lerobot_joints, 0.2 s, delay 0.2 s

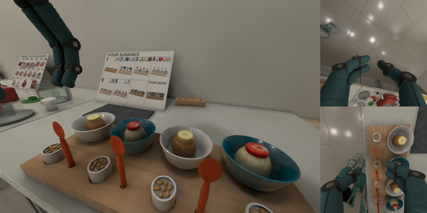R joints 101 41 -69 104 -80 96 -36, 391 -30 198, 3 -3 -100, 52 -85 4, 50, tips 0 -34 146, 12 33 147, -12 33 147. L joints 134 123 -90 117 -77 113 80, 268 497 349, 21 16 -97, 48 84 24, 15, tips 0 17 145, 12 -16 146, -12 -16 147. Torso joints 487. Base. Head -40 22. Camera 179 -59 222, 71 -59 -37, -64 -77 0
{"right_j1.pos": 101.3, "right_j2.pos": 41.3, "right_j3.pos": -68.7, "right_j4.pos": 104.5, "right_j5.pos": -79.9, "right_j6.pos": 95.5, "right_j7.pos": -36.3, "right_grip.pos": 40, "right_thumb_x.pos": 0.0, "right_thumb_y.pos": -34.3, "right_thumb_z.pos": 145.8, "right_index_x.pos": 11.5, "right_index_y.pos": 33.2, "right_index_z.pos": 147.1, "right_middle_x.pos": -11.5, "right_middle_y.pos": 33.3, "right_middle_z.pos": 146.6, "left_j1.pos": 133.7, "left_j2.pos": 122.7, "left_j3.pos": -89.5, "left_j4.pos": 116.9, "left_j5.pos": -77.1, "left_j6.pos": 113.1, "left_j7.pos": 79.9, "left_grip.pos": 12, "left_thumb_x.pos": 0.0, "left_thumb_y.pos": 16.7, "left_thumb_z.pos": 145.3, "left_index_x.pos": 11.5, "left_index_y.pos": -15.7, "left_index_z.pos": 146.3, "left_middle_x.pos": -11.5, "left_middle_y.pos": -15.6, "left_middle_z.pos": 146.6, "t1.pos": 486.8, "forward.pos": 0.0, "left.pos": 0.0, "turn_left.pos": 0.0, "pan.pos": -39.8, "tilt.pos": 22.0}

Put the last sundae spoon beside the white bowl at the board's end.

{"right_j1.pos": 108.3, "right_j2.pos": 42.8, "right_j3.pos": -64.2, "right_j4.pos": 108.1, "right_j5.pos": -70.1, "right_j6.pos": 99.6, "right_j7.pos": -30.2, "right_grip.pos": 40, "right_thumb_x.pos": 0.0, "right_thumb_y.pos": -33.8, "right_thumb_z.pos": 145.8, "right_index_x.pos": 11.5, "right_index_y.pos": 32.8, "right_index_z.pos": 147.0, "right_middle_x.pos": -11.5, "right_middle_y.pos": 32.9, "right_middle_z.pos": 146.5, "left_j1.pos": 133.6, "left_j2.pos": 122.6, "left_j3.pos": -89.7, "left_j4.pos": 116.9, "left_j5.pos": -77.2, "left_j6.pos": 113.0, "left_j7.pos": 79.9, "left_grip.pos": 12, "left_thumb_x.pos": 0.0, "left_thumb_y.pos": 16.6, "left_thumb_z.pos": 145.3, "left_index_x.pos": 11.5, "left_index_y.pos": -15.7, "left_index_z.pos": 146.2, "left_middle_x.pos": -11.5, "left_middle_y.pos": -15.7, "left_middle_z.pos": 146.6, "t1.pos": 487.1, "forward.pos": 0.0, "left.pos": 0.0, "turn_left.pos": 0.0, "pan.pos": -39.8, "tilt.pos": 22.0}
